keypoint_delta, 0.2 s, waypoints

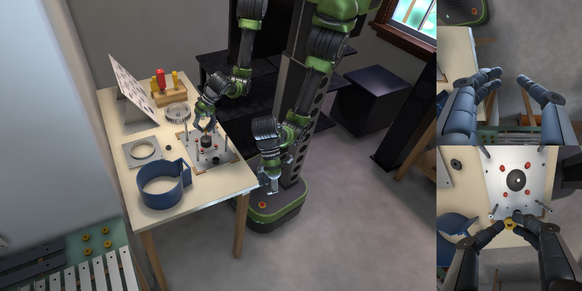R -54 876 975, 0 100 0, 91 0 41, 11, tips 0 -16 145, 12 13 146, -12 13 146. L 179 838 624, 0 100 0, 34 0 -94, 25, tips 0 22 146, 12 -20 147, -12 -20 147. Base. Camera 1867, 0 71 70, 100 -1 0

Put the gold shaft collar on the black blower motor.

R500500500509500504489500495t500507498i500495498m500495498 L499500500503500496500500504t500501500i500500500m500499500 B484508447
